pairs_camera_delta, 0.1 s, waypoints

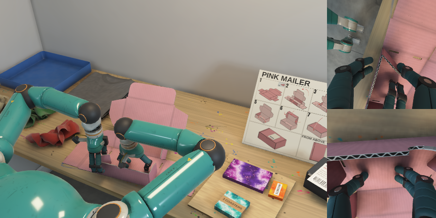R -100 210 1339, 10 63 77, -93 -21 29, 59, tips 0 -39 146, 12 37 147, -12 37 146. L -227 200 1307, 6 80 60, 14 -60 79, 54, tips 0 44 145, 12 -26 147, -12 -27 147. Base. Camera 954, -4 -82 -57

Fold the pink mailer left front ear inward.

R: position x=+1 y=+10 z=+7 rotation rx=-0.8 ry=+0.8 rz=-1.0 grip=+7 thumb thumb_x=+0 thumb_y=+0 thumb_z=+0 index index_x=+0 index_y=+13 index_z=+2 middle middle_x=+0 middle_y=+0 middle_z=+0 | L: position x=+3 y=+2 z=-2 rotation rx=+0.1 ry=+1.9 rz=+1.9 grip=-8 thumb thumb_x=+0 thumb_y=+0 thumb_z=+0 index index_x=+0 index_y=+8 index_z=+0 middle middle_x=+0 middle_y=+8 middle_z=+0 | base forward=+0 left=+0 turn_left=+0.0
